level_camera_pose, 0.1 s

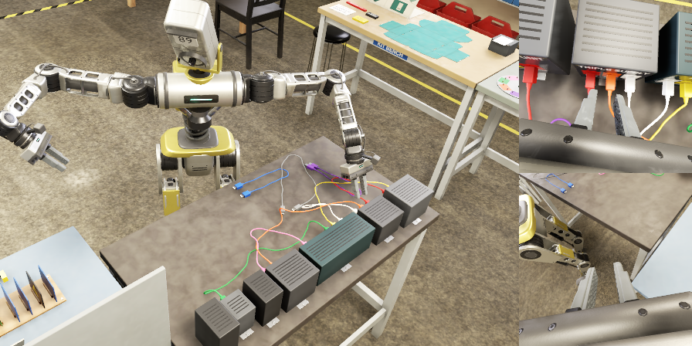R -549 1060 1226, 70 71 1, 1 0 -100, 26. L 456 1195 1317, 28 88 -39, -82 1 -57, 26. Base. Camera 1289, 5 65 76, 100 -8 0
R363765556570571501501500400026 L614799579528588461418501443026 B500500500

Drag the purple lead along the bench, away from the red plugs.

L616797584515591461406500465023
